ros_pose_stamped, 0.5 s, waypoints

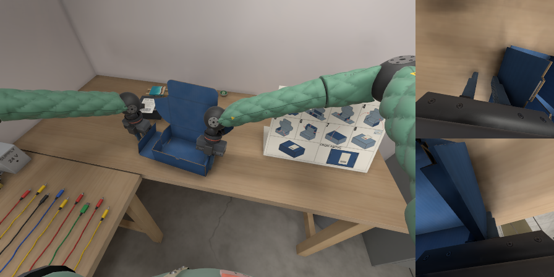R 551 17 25, -37 12 -92, -31 -95 0, 9. L 695 331 15, 0 0 -100, -31 -95 0, 30. Base. Head 2 48. Camera 141 6 656, 66 2 -75, 3 -100 0
right_pose: {position: {x: 0.5514, y: 0.0169, z: 0.0249}, orientation: {x: -0.968, y: 0.155, z: 0.195, w: 0.029}}
right_gripper: {position: 0.0091}
left_pose: {position: {x: 0.6951, y: 0.3311, z: 0.0151}, orientation: {x: -0.987, y: 0.158, z: -0.001, w: 0.001}}
left_gripper: {position: 0.0304}
base: {forward: 0.0000, left: 0.0000, turn_left: 0.000}
head: {pan: 0.034, tilt: 0.837}

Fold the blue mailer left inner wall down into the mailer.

right_pose: {position: {x: 0.5468, y: 0.0176, z: 0.0139}, orientation: {x: -0.961, y: 0.151, z: 0.227, w: 0.034}}
right_gripper: {position: 0.0000}
left_pose: {position: {x: 0.6840, y: 0.3144, z: 0.0594}, orientation: {x: -0.986, y: 0.161, z: 0.006, w: -0.037}}
left_gripper: {position: 0.0320}
head: {pan: 0.036, tilt: 0.836}
